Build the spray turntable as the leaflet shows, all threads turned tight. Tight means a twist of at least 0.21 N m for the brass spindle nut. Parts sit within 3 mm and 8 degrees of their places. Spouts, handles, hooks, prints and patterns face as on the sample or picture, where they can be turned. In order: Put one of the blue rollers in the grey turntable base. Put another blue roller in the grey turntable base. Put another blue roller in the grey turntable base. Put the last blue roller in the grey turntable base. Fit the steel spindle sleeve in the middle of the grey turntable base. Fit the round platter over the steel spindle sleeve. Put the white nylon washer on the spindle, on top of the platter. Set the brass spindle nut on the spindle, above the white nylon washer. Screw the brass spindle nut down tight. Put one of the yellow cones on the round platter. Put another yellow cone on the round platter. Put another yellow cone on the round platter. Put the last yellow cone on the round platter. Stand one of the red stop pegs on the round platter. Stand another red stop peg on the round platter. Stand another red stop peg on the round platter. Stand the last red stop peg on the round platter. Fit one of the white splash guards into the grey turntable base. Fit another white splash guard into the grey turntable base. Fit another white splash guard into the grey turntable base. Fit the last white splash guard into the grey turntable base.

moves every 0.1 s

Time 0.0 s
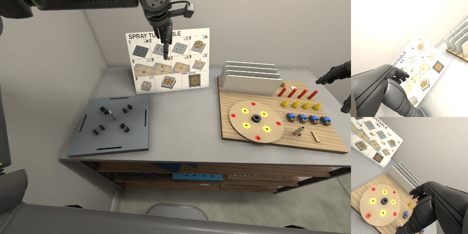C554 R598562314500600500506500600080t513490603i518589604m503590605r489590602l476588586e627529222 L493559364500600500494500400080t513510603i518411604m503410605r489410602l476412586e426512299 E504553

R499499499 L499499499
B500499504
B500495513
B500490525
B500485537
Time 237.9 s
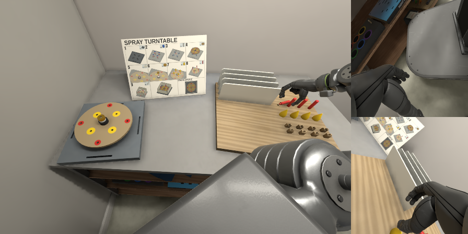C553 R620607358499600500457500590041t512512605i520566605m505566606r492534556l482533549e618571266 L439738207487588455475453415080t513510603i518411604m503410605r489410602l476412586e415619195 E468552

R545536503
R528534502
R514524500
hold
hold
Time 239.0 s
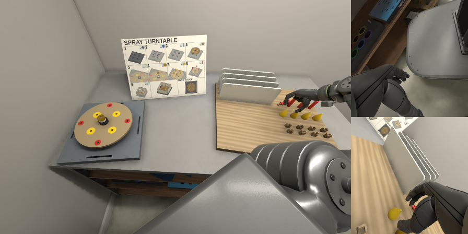C553 R632619359500600500459500591041t512512605i520566605m505566606r492534556l482533549e617573270 L439738207487588455475453415080t513510603i518411604m503410605r489410602l476412586e415619195 E468552

hold
R498499500
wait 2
R498507500501501500500
R497516500
R497523500
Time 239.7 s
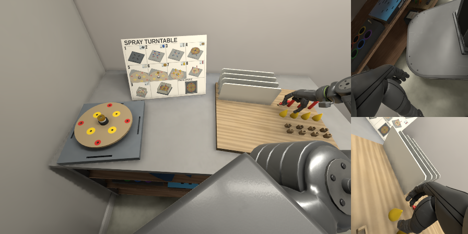C553 R632621359500600500459500591041t512512605i520566605m505566606r492534556l482533549e616574270 L439738207487588455475453415080t513510603i518411604m503410605r489410602l476412586e415619195 E468552

R498524500
R499523499
R499520499
R499514499
hold
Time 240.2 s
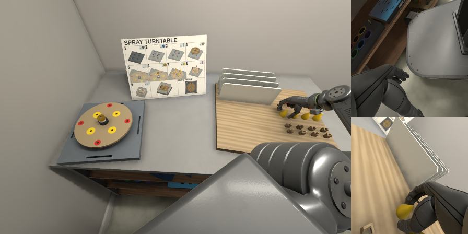C553 R631631359500600500459500591041t512512605i520566605m505566606r492534556l482533549e615577271 L439738207487588455475453415080t513510603i518411604m503410605r489410602l476412586e415619195 E468552

hold
hold
hold
Rt501506500i500494500m500494500l501499501
Rt501511500i500489500m500489500
Rt501505499i500498499m500497499
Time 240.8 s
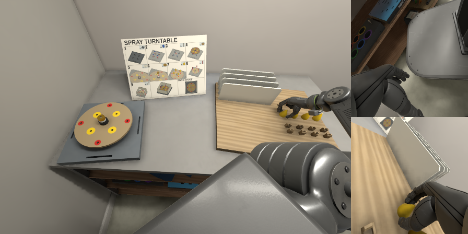C553 R631631359500600500460500591030t513517605i520561606m505560606r492533556l482533550e615578271 L439738207487588455475453415080t513510603i518411604m503410605r489410602l476412586e415619195 E468552

Rt500501500i500498500m500498500
Rt500503500i500496500m500497500
Rt500503500i500496500
Rt500504500i500496500
Ri499498499m500499499
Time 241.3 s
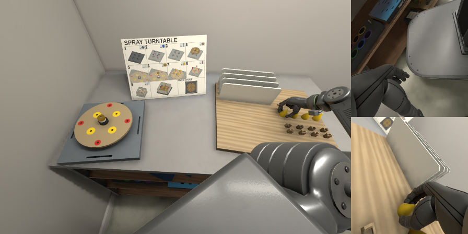C553 R631631359500600500460500591023t513520605i520557606m505556606r492533556l482533550e615577271 L439738207487588455475453415080t513510603i518411604m503410605r489410602l476412586e415619195 E468552

Rt500508498i499496499m500497498r500500498l500500498
Rt501509498m500496498
R499496499t501510498i500495499m500495499r500500497l501500498
R499489499l501500498
R493482499r500500498
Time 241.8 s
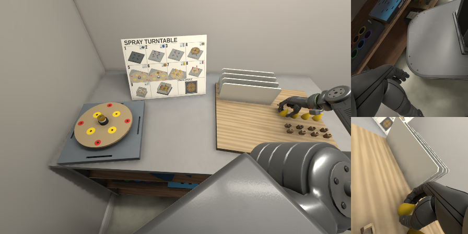C553 R631630359500600500459500591022t513522605i520557605m506556605r492533553l483533548e615577271 L439738207487588455475453415080t513510603i518411604m503410605r489410602l476412586e415619195 E468552

R483476497500498500500i499495499r500500498l500500498e502496490
R468475495500497500500
R452476493500495500500r500500498l500500498
R440479491500494500500
R432482490500493500500r500500498l500501498
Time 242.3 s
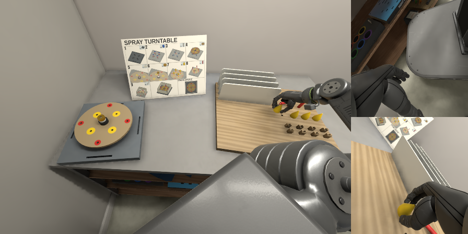C553 R615620357501600501455500589022t513521605i520556605m506555605r492533550l482533545e616575265 L439738207487588455475453415080t513510603i518411604m503410605r489410602l476412586e415619195 E468552

R429485489500493501500e501496487
R428487489500493501500e501496491
R428489489500493501500r500501499l500501499e501496496
R427490489500493501500e501496502
R427492489500493501500e501496508
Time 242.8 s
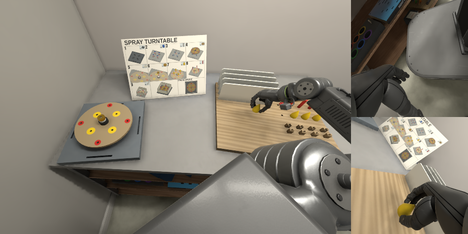C553 R587616352501600501447500585022t513521605i520556605m506555605r492534548l482534543e617572261 L439738207487588455475453415080t513510603i518411604m503410605r489410602l476412586e415619195 E468552

R427492490500493501500e501497514
R427493490500492501500r499501499l500501500e501496520
R427493490500492501500e500496526
R427493489500492501500e499495532
R427494489499493501500e498493539
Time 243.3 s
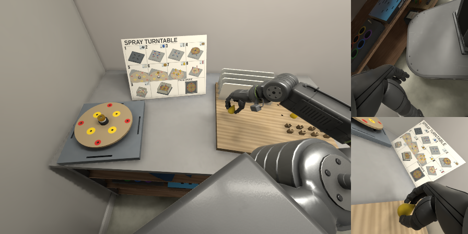C553 R561613348501600501439500579022t513521605i520556605m506555605r491535547l482535543e617571269 L439738207487588455475453415080t513510603i518411604m503410605r489410602l476412586e415618195 E468552

R428494489500493501500e494490547
R428494490500493501500r500501499e492487553
R428495490500493500500e487478562
R428495489500493500500e481470568
R428495489500493500500e473465572
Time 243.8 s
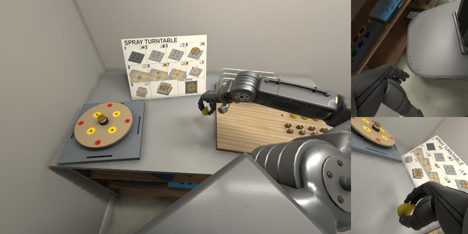C553 R529611344501600501431500572022t513521605i520556605m506555605r491536547l482535543e613564292 L439738207487588455475453415080t513510603i518411604m503410605r489410602l476412586e416619195 E468552

R428496489500493501500
R428496489500493501500
R427496488500492501500
R427496488500492501500
R427496488500493501500
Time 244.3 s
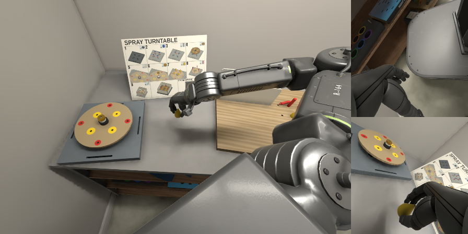C553 R500610339501600500424500565022t513521605i520556605m506555605r491536547l482535543e594550320 L439738207487588455475453415080t513510603i518411604m503410605r489410602l476412586e416619195 E468552

R428496489500493501500
R428496489500493501500
R428496489500493501500
R427496489500493501500
R427496489500493501500
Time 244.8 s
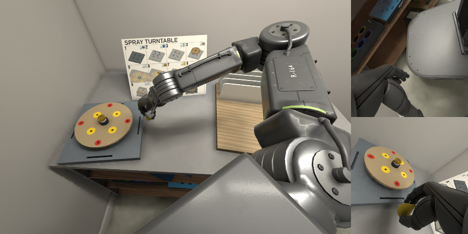C553 R471609334501600500418501557022t513521605i520556605m506555605r491536547l482535543e564543336 L440738207487588455475453415080t513510603i518411604m503410605r489410602l476412586e416619195 E468552

R427497489500493501500e426495512
R428497489501493501500e428496506
R428497489501493501500e430499501
R428498490501493501500e432501496
R428499490500493501500e432503491
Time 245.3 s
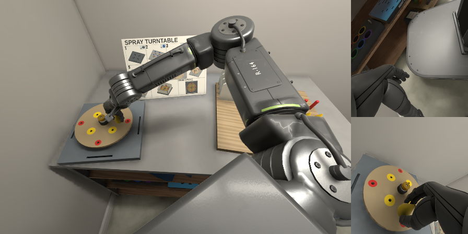C553 R442608330501600500413501549022t513521605i520556605m506555605r491536547l482535543e535542338 L440738207487589455475453415080t513510603i518411604m503410605r489410602l476412586e416618195 E468552

R429500490500493501500e435505487
R429501490500493501500e436510483
R436504491500494501500e443511481
R447507493501495501500
R464507495501496502500
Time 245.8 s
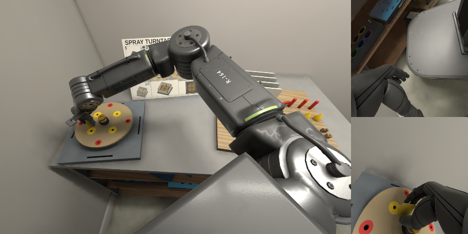C553 R418610326501600500409501541022t513521605i520556605m506555605r491536547l482535543e510545331 L440738207487589455475454415080t513510603i518411604m503410605r489410602l476412586e417619195 E468552

R480504498
hold
hold
hold
hold
hold
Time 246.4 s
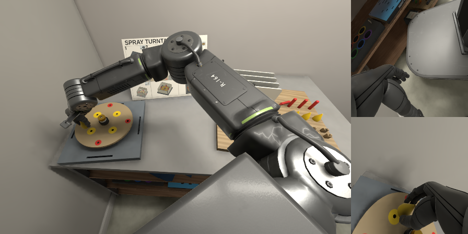C553 R412611325500600501408499539022t513521605i520556605m506555605r491536547l482535543e506547329 L440738207487589455475454415080t513510603i518411604m503410605r489410602l476412586e417619195 E468552

hold
R503500500
R504500500
hold
hold
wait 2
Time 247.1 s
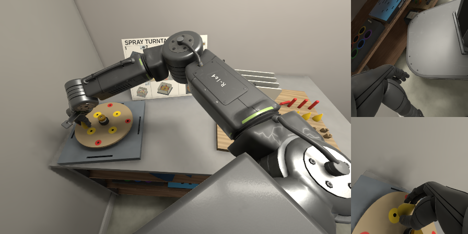C553 R413611325500600501408499539022t513521605i520556605m506555605r491536547l482535543e506547330 L440738207487589455475453415080t513510603i518411604m503410605r489410602l476412586e417619195 E468552

R501507500
R501515500500500499500
R501519499
R502518499
R501513500
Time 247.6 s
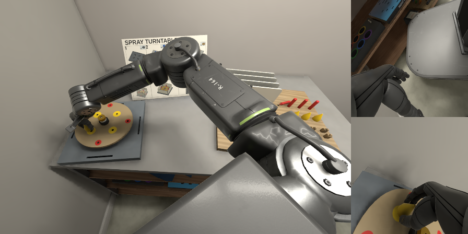C553 R413617325501600501408500539022t513521605i520556605m506555605r491536547l482535543e505550329 L440738207487589455475454415080t513510603i518411604m503410605r489410602l476412586e417619195 E468552

R501510501
R501508500
R502507500
R502505499
hold
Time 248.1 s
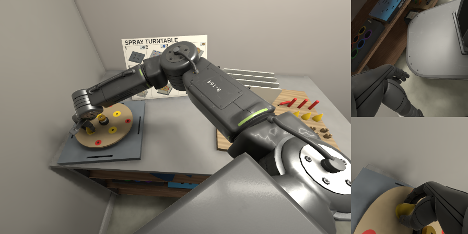C553 R413620326501600501408500540022t513521605i520556605m506555605r491536547l482535543e505552329 L440738207487589455475453415080t513510603i518411604m503410605r489410602l476412586e417619195 E468552

hold
hold
hold
Rt501505499i500498500m500498500
Rt500501500i500499500m500499500
R501498500t500499500i500501500m500501500
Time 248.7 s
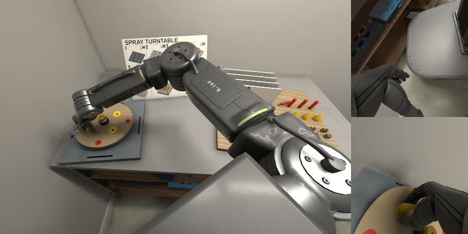C553 R413621325501600501408500539023t513521605i520557606m506556606r491536547l482535543e505553329 L440738207487589455475453415080t513510603i518411604m503410605r489410602l476412586e417619195 E468552

Rt500498500i500502500m500502500
Rt500498500i500503500m500503500
Rt500497500i500503500m500503500
Rt500493500i500507500m500508500r500500502l500498502
Rt500494500r500499503l500499502
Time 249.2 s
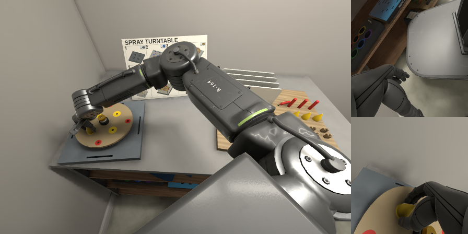C553 R413620326501600501408500539032t513517605i520562606m506561606r491536547l482535543e505553329 L440738207487589455475454415080t513510603i518411604m503410605r489410602l476412586e417619195 E468552

Rr500498506l500498504
Rt500499500r500499505l500500503
Rr500500503
Rr500500502l501500501
Rr500500502l501500501
Rl500500501
Rl500500501
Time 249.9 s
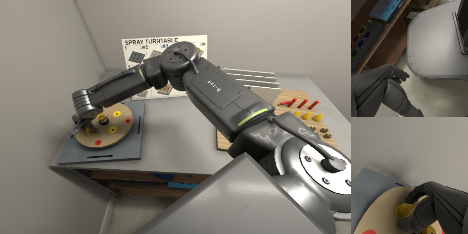C553 R413620326501600501408500539040t513513605i520566606m506566606r492534555l482534548e505553329 L440738207487589455475453415080t513510603i518411604m503410605r489410602l476412586e417619195 E468552

R501493499r500500501l500500501
R501483499
R502473500e503484501
R504466500e506480502
R515466503500502500500e516477506
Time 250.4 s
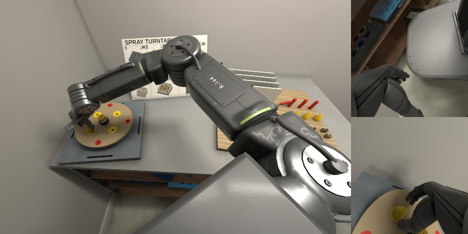C553 R413613326501600501408500540040t513513605i520566606m506566606r492534556l482534549e506548330 L440738207487589455475453415080t513510603i518411604m503410605r489410602l476412586e416618195 E468552

R533470508500504500500e531477512
R551478514499506500500e547480517
R564485518499507500500e557484518
R570491519499508500500
R573495518500508500500
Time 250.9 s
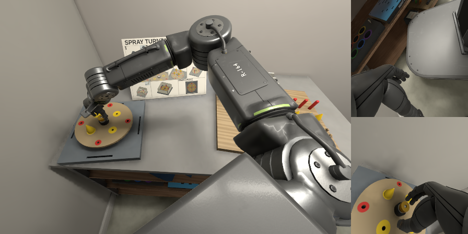C553 R431605331500600500411500547040t513513605i520566606m506566606r492534556l482534549e524541336 L440738207487589455475453415080t513510603i518411604m503410605r489410602l476412586e416618195 E468552

R574498517500508499500
R574500517500509499500e570498504
R574502516500509499500e571500499
R574502515500509500500e570501493
R574503514500508499500
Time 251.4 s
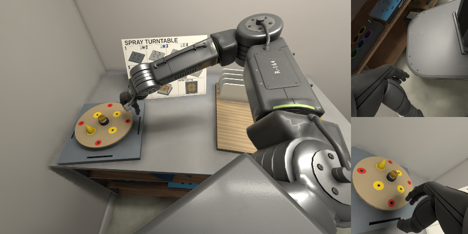C553 R461605339500600501418499557040t513513605i520566606m506566606r492534556l482534549e552540338 L440738207487588455475453415080t513510603i518411604m503410605r489410602l476412586e416619195 E468552

R574504514499508499500
R574504513499508499500
R575505513499509499500
R575505512500509499500
R575505511500509499500
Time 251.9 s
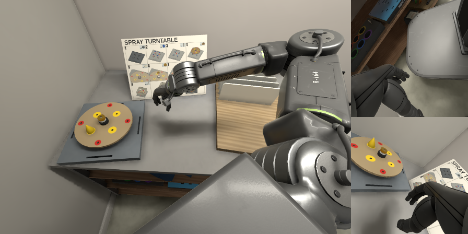C553 R490606345500600500425500566040t513513605i520566606m506566606r492534556l482534549e582546329 L440738207487588455475453415080t513510603i518411604m503410605r489410602l476412586e416618195 E468552

R575506510500508499500
R574506510500508499500
R574506509500509500500
R575506509500509500500
R575507508500509499500e538528436
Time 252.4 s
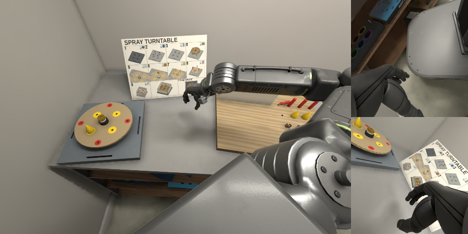C553 R520608350499600500433499575040t513513605i520566606m506566606r492534556l482534549e606556307 L439738207487588455475453415080t513510603i518411604m503410605r489410602l476412586e416618195 E468552

R575507507500508499500
R574507506500508499500
R574507505500508499500
R574506505500509499500e513516447
R574506505500509499500e509514452
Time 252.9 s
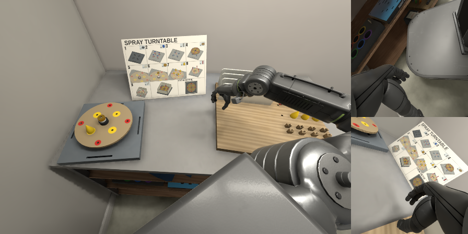C553 R550611354500600500442500582040t513513605i520566606m506566606r492534556l482534549e616565282 L439738207487588455475453415080t513510603i518411604m503410605r489410602l476412586e416619195 E468552

R574506504500509500500e506510457
R574505504500509500500e504507462
R574506503500508499500e502506468
R573505502500508499500e500507475
R573506502500508499500
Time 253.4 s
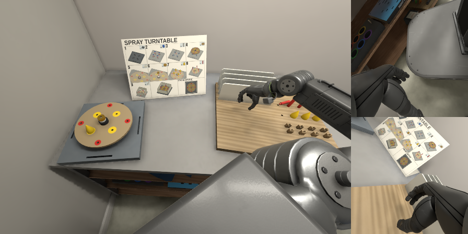C553 R580614357500600500452500588040t513513605i520566606m506566606r492534556l482534549e618568267 L439738207487588455475453415080t513510603i518411604m503410605r489410602l476412586e416619195 E468552

R573506501500509499500
R573506500500509499500
R574505500500509499500e499505493
R574505500500508499500e498508498
R573505499501508499500
